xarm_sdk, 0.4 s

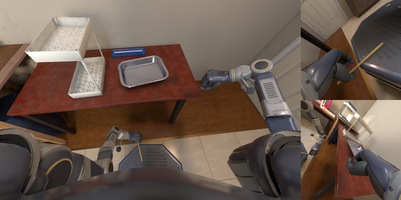R 468 -282 732, 7 34 -94, 20 92 34, 0, tips 34 65 102, 21 42 63, 6 40 64, -10 37 59, -22 37 54. L 264 112 280, -5 -9 -99, -7 99 -9, 27, tips 15 -27 124, 21 -69 125, 4 -69 125, -13 -67 122, -28 -68 110. Base. Head 0 59. Camera 100 -1 1212, 51 0 -86, 1 -100 0
right.set_servo_cartesian([467.6, -281.9, 731.8, 159.9, -0.2, 167.7])
right.set_gripper_position(0)
right.move_thumb(34.3, 64.7, 102.3)
right.move_index(20.7, 42.2, 63.1)
right.move_middle(5.6, 39.9, 64.1)
right.move_ring(-9.9, 37.3, 58.8)
right.move_little(-21.8, 37.5, 54.5)
left.set_servo_cartesian([263.6, 112.2, 279.7, -175.1, -3.4, -176.0])
left.set_gripper_position(241)
left.move_thumb(15.2, -26.7, 123.9)
left.move_index(20.6, -69.0, 125.2)
left.move_middle(4.0, -69.0, 125.0)
left.move_ring(-12.6, -66.8, 121.9)
left.move_little(-27.6, -68.4, 109.5)
base.move(0.0, 0.0, 0.0)
head.move(0.4, 59.0)

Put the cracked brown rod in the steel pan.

right.set_servo_cartesian([467.6, -281.9, 731.7, 159.9, -0.2, 167.7])
right.move_thumb(34.2, 65.7, 101.5)
right.move_index(20.7, 42.0, 63.3)
right.move_middle(5.6, 39.9, 64.2)
right.move_ring(-10.0, 37.2, 58.5)
right.move_little(-21.7, 37.6, 54.8)
left.set_servo_cartesian([264.6, 113.4, 276.6, -175.1, -3.3, -176.1])
left.set_gripper_position(198)
left.move_thumb(15.2, -27.7, 124.0)
left.move_index(20.6, -65.5, 125.0)
left.move_middle(4.0, -65.4, 124.7)
left.move_ring(-12.6, -65.3, 121.8)
left.move_little(-27.5, -67.1, 109.5)
base.move(0.0, 0.1, 0.0)
head.move(0.5, 59.0)
